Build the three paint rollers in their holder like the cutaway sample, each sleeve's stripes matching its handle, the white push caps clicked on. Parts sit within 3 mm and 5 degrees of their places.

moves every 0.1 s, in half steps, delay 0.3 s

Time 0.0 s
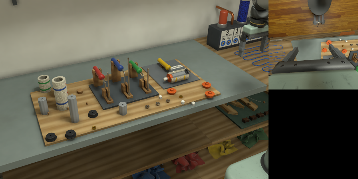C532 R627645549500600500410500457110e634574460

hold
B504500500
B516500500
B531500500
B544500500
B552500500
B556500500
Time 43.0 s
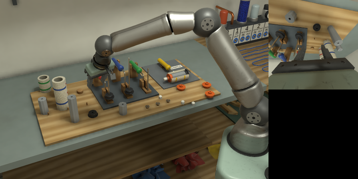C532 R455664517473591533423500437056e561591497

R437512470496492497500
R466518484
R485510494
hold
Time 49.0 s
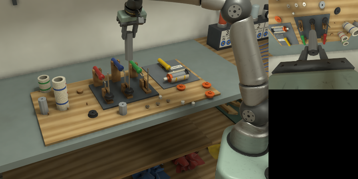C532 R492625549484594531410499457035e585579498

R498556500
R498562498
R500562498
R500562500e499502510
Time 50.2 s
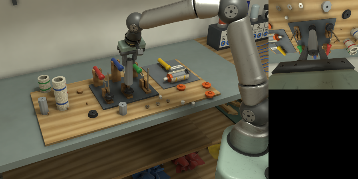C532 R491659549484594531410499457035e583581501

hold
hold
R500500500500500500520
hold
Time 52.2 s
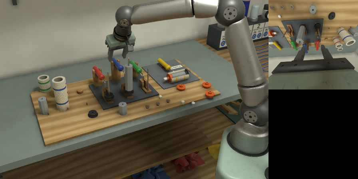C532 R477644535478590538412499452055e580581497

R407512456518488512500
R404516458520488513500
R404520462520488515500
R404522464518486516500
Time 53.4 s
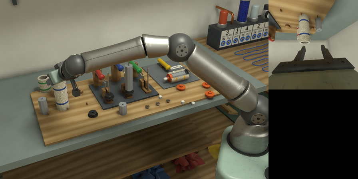C532 R414657512443558558428500430055e539609485

R445562544510492511500e467578508
R465550539507494507500e477556511
R484532530503498506500
R496514517
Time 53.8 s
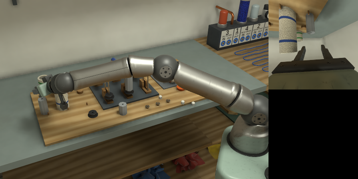C532 R397670517434547559433500425055e526628484

hold
R500500502
hold
R500504502
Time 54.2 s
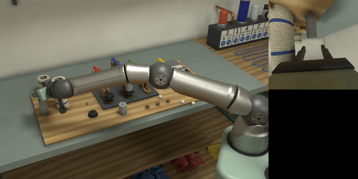C532 R394676522432544559435500424055e523636486

R500516500
R500532500502498500500
R500546500
R502552500
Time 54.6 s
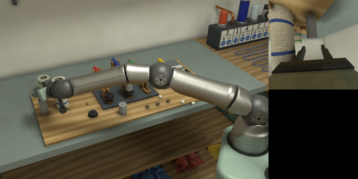C532 R394677522432544559434500424055e523637486

R500542498
R500524500
hold
hold
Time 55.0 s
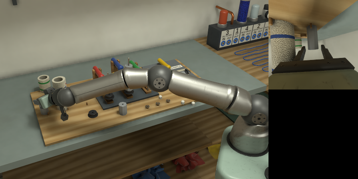C532 R394687522432544558435500424055e522639485

R500500500
R500500500500500500475
hold
hold
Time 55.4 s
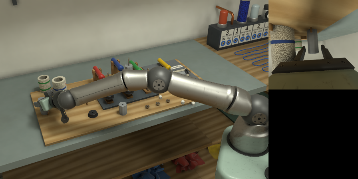C532 R394689522432543558435500424055e522641485

hold
R500494500
R500482500500500500492
R503468494
R509458479500502500500
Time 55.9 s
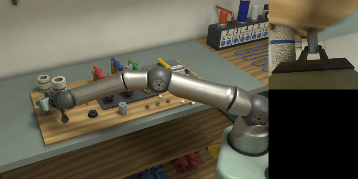C532 R394689522431543558435500424036e522641485

R523446465500506500500
R543436458500508500500
R560430466500510500500e540412484
R574432478500512498500
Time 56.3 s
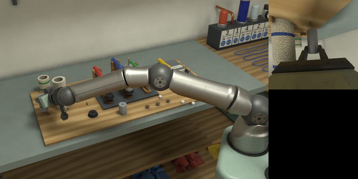C532 R395683520432543559435500424036e523636484

R582438493498514498500
R585440503498516500500
R586446513500516500500
R589450518500516498500
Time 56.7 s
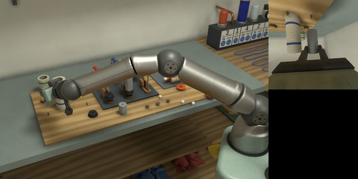C532 R407668512436543563430500429036e531618480

R590454524500518498500
R589456530500518500500
R590460536500516500500
R590464542500516500500
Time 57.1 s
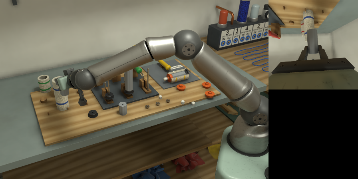C532 R426656514443544570422500437036e545601478

R589468547500516498500
R586474551500514498500
R582480558500512500500
R573490563500510500500
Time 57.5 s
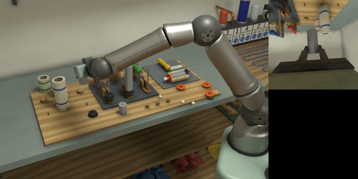C532 R446647521452543576415500447036e559589479

R552500558500508500500
R526510543500506500500
R507512525
R501506510
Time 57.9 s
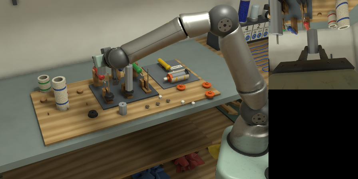C532 R464643533459544580411500455036e571582480

hold
hold
hold
R500502500
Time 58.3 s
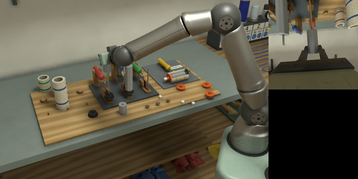C532 R468644539461544581410500457036e572582482

R500506498502500500500
R500510498504500499500
R500512500
R500512502
R500512500
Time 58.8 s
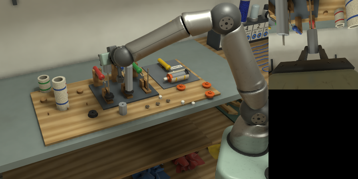C532 R468645539461543581410500457036e572582481

R500510500
R500506500
hold
hold
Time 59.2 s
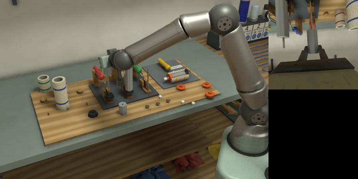C532 R468648539461542582410501457036e571582481

R500502500
R500514500
R500532500e487508508
R500548500
R500560502
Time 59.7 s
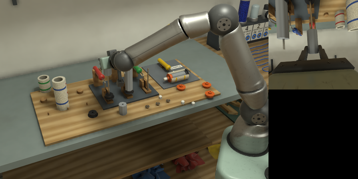C532 R468648539461542582410501457036e570583481

R500564498
R500564498
R500562500
R500556500
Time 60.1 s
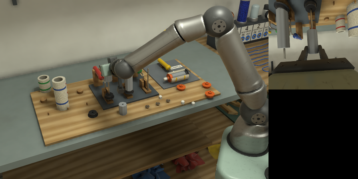C532 R468658539461542582410501457036e566585483

R500540500
R500524500
R500512502
hold
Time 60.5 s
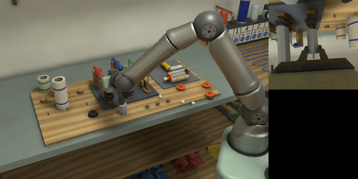C532 R468672539461542582410501457036e560589483

R500500500
hold
R500500500500500500520
hold
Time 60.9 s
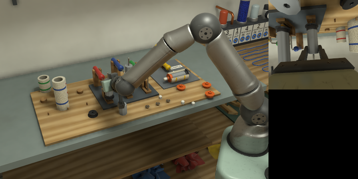C532 R468675539461542582410501457036e558590483

hold
hold
R500496500
R500484500
R500464500
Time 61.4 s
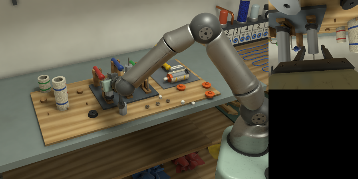C532 R468675539461542582410501457056e558590483

R500436500
R496416501500498500500
R480420505498490498500
R461436509496482497500
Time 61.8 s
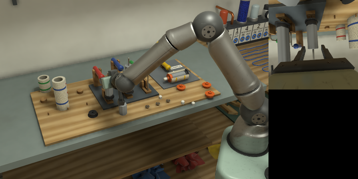C532 R468669539461542582410501457056e560589483

R437456512494474497500
R422470517494466497514
R418484517493464495500
R422494517493462495500
